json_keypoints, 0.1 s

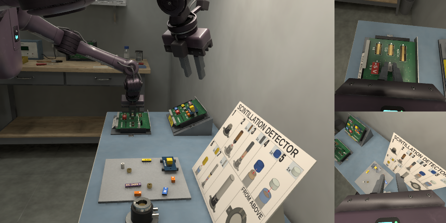R 567 -231 1192, 43 26 -87, 52 -85 1, 31. L 582 433 852, 14 49 -86, 97 -26 0, 11. Base. Camera 226 -865 1321, 37 87 -32, 93 -38 4
{"right": {"points": [516.0, -262.1, 1295.6, 554.3, -209.7, 1191.4, 580.6, -253.1, 1191.7]}, "left": {"points": [565.2, 374.3, 955.1, 596.7, 428.7, 851.7, 566.4, 436.9, 851.6]}, "base": [0.0, 0.0, 0.000]}

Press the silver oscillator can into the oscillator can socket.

{"right": {"points": [515.9, -262.1, 1295.6, 554.2, -209.7, 1191.5, 580.6, -253.1, 1191.7]}, "left": {"points": [564.4, 373.8, 951.4, 590.6, 429.6, 847.9, 570.9, 435.0, 847.9]}, "base": [0.1, 0.0, 0.000]}
